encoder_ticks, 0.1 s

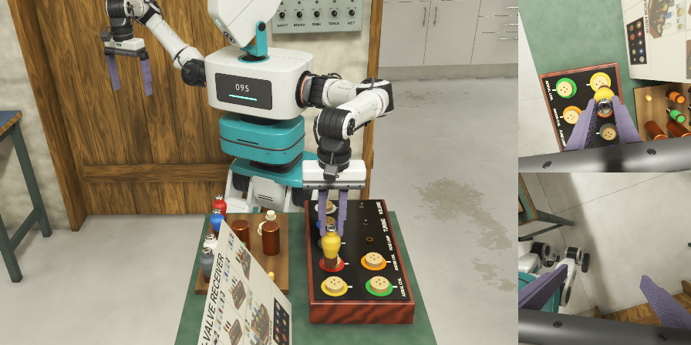R joints 24 127 10 118 -42 102 -151, 254 -359 1146, 0 0 -100, 0 -100 0, 128. L joints 115 47 -110 50 -76 100 -153, 551 468 1038, 0 -1 -100, 44 -90 1, 27. Torso joints 325. Base. Camera 1426 815 1724, -74 -45 -50, -49 87 -5
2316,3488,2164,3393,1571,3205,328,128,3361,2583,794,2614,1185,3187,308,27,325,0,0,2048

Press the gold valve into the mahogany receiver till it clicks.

2318,3487,2163,3393,1571,3206,327,128,3328,2601,793,2626,1176,3149,296,0,325,0,0,2048
